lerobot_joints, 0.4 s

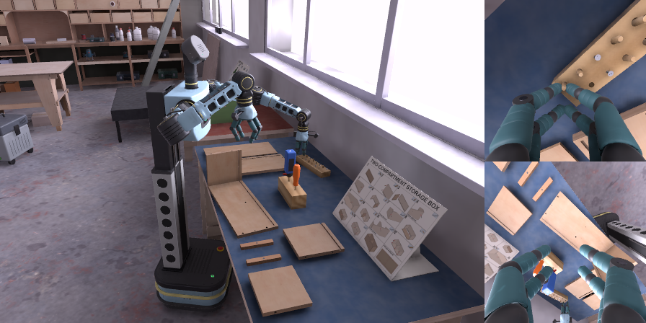R joints 140 82 -106 111 -70 114 53, 369 -374 1225, 5 3 -100, -94 34 -4, 41, tips 19 -28 131, 19 28 131, -19 28 131, -19 -28 131. L joints 82 25 -102 47 -85 74 -79, 610 247 900, 0 0 -100, -19 -98 0, 3, tips 18 8 131, 19 -12 132, -19 -7 130, -19 6 130. Torso joints 760. Base. Camera 530 -1656 1735, -12 89 -43, 99 14 -1
{"right_j1.pos": 139.5, "right_j2.pos": 81.6, "right_j3.pos": -105.7, "right_j4.pos": 111.1, "right_j5.pos": -70.3, "right_j6.pos": 114.5, "right_j7.pos": 53.3, "right_grip.pos": 36, "right_thumb_x.pos": 18.7, "right_thumb_y.pos": -28.4, "right_thumb_z.pos": 130.7, "right_index_x.pos": 18.6, "right_index_y.pos": 28.3, "right_index_z.pos": 130.8, "right_middle_x.pos": -18.6, "right_middle_y.pos": 28.0, "right_middle_z.pos": 131.0, "right_ring_x.pos": -18.6, "right_ring_y.pos": -28.1, "right_ring_z.pos": 131.2, "left_j1.pos": 81.6, "left_j2.pos": 25.4, "left_j3.pos": -101.5, "left_j4.pos": 47.0, "left_j5.pos": -85.4, "left_j6.pos": 73.8, "left_j7.pos": -79.4, "left_grip.pos": 3, "left_thumb_x.pos": 18.3, "left_thumb_y.pos": 7.6, "left_thumb_z.pos": 131.4, "left_index_x.pos": 18.6, "left_index_y.pos": -11.8, "left_index_z.pos": 131.7, "left_middle_x.pos": -18.6, "left_middle_y.pos": -6.9, "left_middle_z.pos": 130.2, "left_ring_x.pos": -18.6, "left_ring_y.pos": 5.6, "left_ring_z.pos": 130.4, "t1.pos": 759.9, "forward.pos": 0.0, "left.pos": 0.0, "turn_left.pos": 0.0}

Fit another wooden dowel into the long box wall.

{"right_j1.pos": 139.5, "right_j2.pos": 81.7, "right_j3.pos": -105.7, "right_j4.pos": 111.1, "right_j5.pos": -70.3, "right_j6.pos": 114.5, "right_j7.pos": 53.2, "right_grip.pos": 37, "right_thumb_x.pos": 18.7, "right_thumb_y.pos": -28.9, "right_thumb_z.pos": 130.3, "right_index_x.pos": 18.6, "right_index_y.pos": 28.7, "right_index_z.pos": 130.9, "right_middle_x.pos": -18.6, "right_middle_y.pos": 28.4, "right_middle_z.pos": 131.2, "right_ring_x.pos": -18.6, "right_ring_y.pos": -29.2, "right_ring_z.pos": 130.8, "left_j1.pos": 86.1, "left_j2.pos": 27.8, "left_j3.pos": -100.3, "left_j4.pos": 52.5, "left_j5.pos": -84.4, "left_j6.pos": 78.5, "left_j7.pos": -79.9, "left_grip.pos": 0, "left_thumb_x.pos": 18.3, "left_thumb_y.pos": 2.1, "left_thumb_z.pos": 129.0, "left_index_x.pos": 18.6, "left_index_y.pos": -2.4, "left_index_z.pos": 128.2, "left_middle_x.pos": -18.6, "left_middle_y.pos": -2.4, "left_middle_z.pos": 127.9, "left_ring_x.pos": -18.6, "left_ring_y.pos": 1.1, "left_ring_z.pos": 128.1, "t1.pos": 759.9, "forward.pos": 0.0, "left.pos": -0.2, "turn_left.pos": 0.0}
